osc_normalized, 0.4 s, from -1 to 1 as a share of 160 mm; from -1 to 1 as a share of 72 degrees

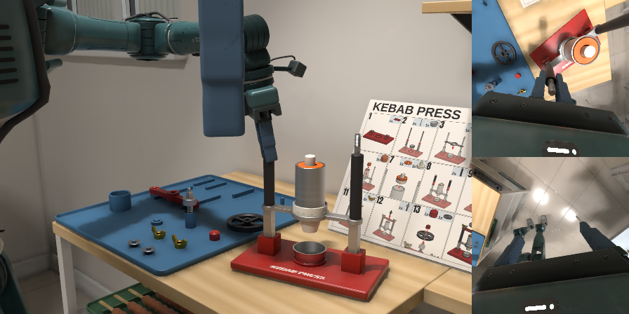R 377 -325 383, 0 0 -100, 0 -100 0, 110. L 459 258 208, 18 3 -98, 15 -99 0, 19. Base. Camera 376 -652 425, 3 97 -24, 100 -3 -2

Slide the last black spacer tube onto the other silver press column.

[0.000, 0.000, 0.000, 0.000, 0.000, 0.000, -1.00, 0.000, 0.000, 0.000, 0.000, 0.000, 0.000, 0.45, 0.000, 0.000, 0.000]
